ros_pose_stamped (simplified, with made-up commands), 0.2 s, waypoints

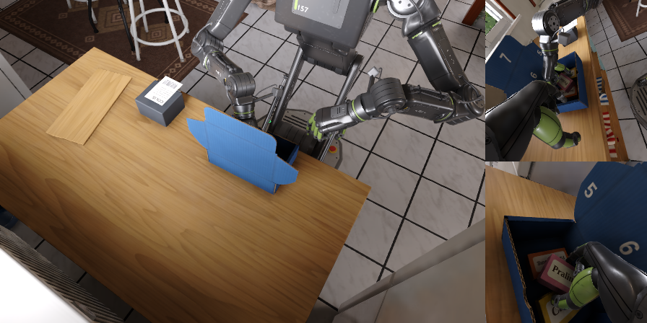R 486 -1 45, 0 0 -100, 77 64 0, 47, tips 15 5 125, 15 88 126, 6 44 70, -10 41 62, -22 40 56. L 395 175 158, 0 0 -100, -34 94 0, 42, tips 15 -7 124, 15 -85 126, 6 -43 74, -10 -40 66, -21 -39 59. Base. Camera 987 250 918, -45 -26 -85, -50 87 0
right_pose: {position: {x: 0.4857, y: -0.0012, z: 0.0446}, orientation: {x: -0.423, y: -0.906, z: -0.001, w: 0.000}}
right_gripper: {position: 0.0466}
right_thumb: {thumb_x: 0.0146, thumb_y: 0.0046, thumb_z: 0.1245}
right_index: {index_x: 0.0150, index_y: 0.0884, index_z: 0.1255}
right_middle: {middle_x: 0.0062, middle_y: 0.0439, middle_z: 0.0704}
right_ring: {ring_x: -0.0101, ring_y: 0.0413, ring_z: 0.0615}
right_little: {little_x: -0.0215, little_y: 0.0397, little_z: 0.0559}
left_pose: {position: {x: 0.3950, y: 0.1755, z: 0.1584}, orientation: {x: -0.175, y: 0.985, z: -0.002, w: 0.000}}
left_gripper: {position: 0.0423}
left_thumb: {thumb_x: 0.0148, thumb_y: -0.0072, thumb_z: 0.1239}
left_index: {index_x: 0.0154, index_y: -0.0855, index_z: 0.1255}
left_middle: {middle_x: 0.0065, middle_y: -0.0434, middle_z: 0.0740}
left_ring: {ring_x: -0.0097, ring_y: -0.0403, ring_z: 0.0660}
left_little: {little_x: -0.0210, little_y: -0.0393, little_z: 0.0594}
base: {forward: 0.0000, left: 0.0000, turn_left: 0.000}

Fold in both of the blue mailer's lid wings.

right_pose: {position: {x: 0.4857, y: -0.0013, z: 0.0447}, orientation: {x: -0.423, y: -0.906, z: 0.000, w: 0.000}}
right_gripper: {position: 0.0462}
right_thumb: {thumb_x: 0.0146, thumb_y: 0.0042, thumb_z: 0.1245}
right_index: {index_x: 0.0150, index_y: 0.0886, index_z: 0.1255}
right_middle: {middle_x: 0.0062, middle_y: 0.0437, middle_z: 0.0727}
right_ring: {ring_x: -0.0101, ring_y: 0.0413, ring_z: 0.0636}
right_little: {little_x: -0.0215, little_y: 0.0397, little_z: 0.0579}
left_pose: {position: {x: 0.3951, y: 0.1757, z: 0.1582}, orientation: {x: -0.175, y: 0.985, z: -0.003, w: 0.000}}
left_gripper: {position: 0.0418}
left_thumb: {thumb_x: 0.0147, thumb_y: -0.0066, thumb_z: 0.1239}
left_middle: {middle_x: 0.0065, middle_y: -0.0432, middle_z: 0.0732}
left_ring: {ring_x: -0.0098, ring_y: -0.0402, ring_z: 0.0658}
left_little: {little_x: -0.0215, little_y: -0.0393, little_z: 0.0591}
base: {forward: -0.0002, left: 0.0000, turn_left: -0.001}
